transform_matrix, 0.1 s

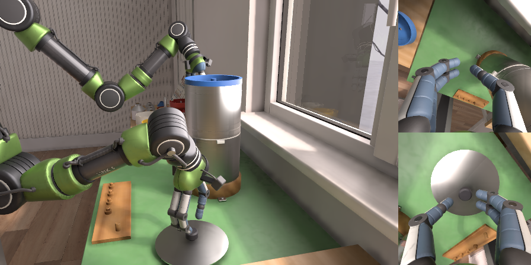R 542 -281 68, 0 0 -100, -70 -72 0, 42, tips 0 -30 146, 12 29 146, -12 29 147. L 655 211 263, 8 -3 -100, 48 -88 6, 18, tips 0 18 145, 12 -17 146, -12 -17 146. Base. Camera 450 -850 452, 18 94 -29, 98 -19 -1
right matrix: 0.718 -0.696 -0.001 0.542 -0.696 -0.718 -0.001 -0.281 0.000 0.001 -1.000 0.068; gripper: 0.042; thumb: 0.000 -0.030 0.146; index: 0.012 0.029 0.146; middle: -0.012 0.029 0.147
left matrix: 0.876 0.477 0.079 0.655 0.480 -0.877 -0.026 0.211 0.057 0.061 -0.997 0.263; gripper: 0.018; thumb: 0.000 0.018 0.145; index: 0.012 -0.017 0.146; middle: -0.012 -0.017 0.146
base: 0.000 0.000 0.000

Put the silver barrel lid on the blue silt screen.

right matrix: 0.718 -0.696 -0.001 0.542 -0.696 -0.718 -0.001 -0.280 -0.001 0.001 -1.000 0.060; gripper: 0.035; thumb: 0.000 -0.025 0.146; index: 0.012 0.025 0.146; middle: -0.012 0.024 0.147
left gripper: 0.019
